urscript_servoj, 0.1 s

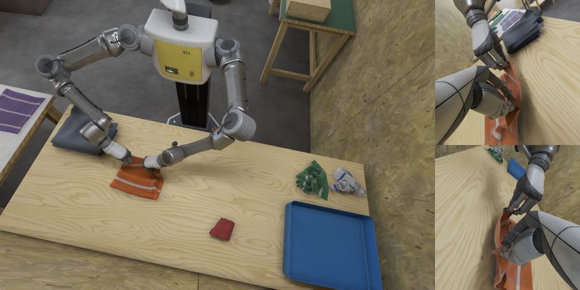R joints 47 69 -67 120 77 -36 -16, 555 -209 90, 7 4 -100, 30 95 6, 0, tips 18 44 134, 24 61 135, 6 57 138, -12 51 131. L joints 91 35 -120 102 33 -4 51, 571 -56 91, 6 -6 -100, -10 99 -6, 0, tips 18 -46 134, 26 -61 134, 4 -57 136, -11 -54 132. Torso joints 772. Base. Camera 874 257 1150, -43 0 -90, -17 98 8
servoj([0.8166, 1.1979, -1.1755, 2.0877, 1.3385, -0.6306, -0.2781]) # right
rq_move(255) # right
set_thumb([0.018, 0.044, 0.134]) # right
set_index([0.024, 0.061, 0.135]) # right
set_middle([0.006, 0.057, 0.138]) # right
set_ring([-0.012, 0.051, 0.131]) # right
servoj([1.5873, 0.6038, -2.1025, 1.7833, 0.5841, -0.0733, 0.8837]) # left
rq_move(255) # left
set_thumb([0.018, -0.046, 0.134]) # left
set_index([0.026, -0.061, 0.134]) # left
set_middle([0.004, -0.057, 0.136]) # left
set_ring([-0.011, -0.054, 0.132]) # left
set_torso([0.772])
set_base([0.000, 0.000, 0.0000])

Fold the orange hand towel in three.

servoj([0.8206, 1.1914, -1.1772, 2.0739, 1.3518, -0.6320, -0.2901]) # right
set_thumb([0.023, 0.086, 0.109]) # right
set_index([0.021, 0.037, 0.123]) # right
set_middle([0.005, 0.038, 0.126]) # right
servoj([1.5903, 0.5954, -2.1110, 1.7685, 0.5920, -0.0595, 0.8832]) # left
set_thumb([0.024, -0.088, 0.108]) # left
set_index([0.021, -0.039, 0.124]) # left
set_middle([0.006, -0.041, 0.128]) # left
set_base([0.012, -0.001, 0.0000])
